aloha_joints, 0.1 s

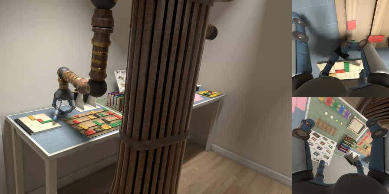R joints 78 77 -90 124 79 -97 -45, 534 -402 1246, 0 0 -100, 0 100 0, 195, tips 0 -110 179, 109 0 179, 0 109 179, -109 0 179. L joints -49 3 57 92 -2 -94 43, 551 286 845, 0 -1 -100, -62 -78 0, 18, tips 0 18 163, 137 0 166, 0 -20 163, -139 0 163. Torso joints 610. Base. Camera -937 681 1470, 77 -56 -29, -56 -82 11
[-0.852, 0.056, 1.003, 1.609, -0.040, -1.638, 0.750, 0.09, 0.000, 0.018, 0.163, 0.137, 0.000, 0.166, 0.000, -0.020, 0.163, -0.139, 0.000, 0.163, 1.367, 1.348, -1.573, 2.156, 1.383, -1.690, -0.792, 1.00, 0.000, -0.110, 0.179, 0.109, 0.000, 0.179, 0.000, 0.109, 0.179, -0.109, 0.000, 0.179, 0.610, 0.000, 0.000, 0.000]

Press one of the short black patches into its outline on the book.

[-0.758, 0.079, 1.007, 1.593, -0.058, -1.629, 0.363, 0.07, 0.000, 0.016, 0.162, 0.142, 0.000, 0.160, 0.000, -0.018, 0.162, -0.142, 0.000, 0.161, 1.366, 1.348, -1.573, 2.157, 1.383, -1.691, -0.791, 1.00, 0.000, -0.110, 0.179, 0.109, 0.000, 0.179, 0.000, 0.109, 0.179, -0.109, 0.000, 0.179, 0.610, 0.000, 0.000, 0.000]
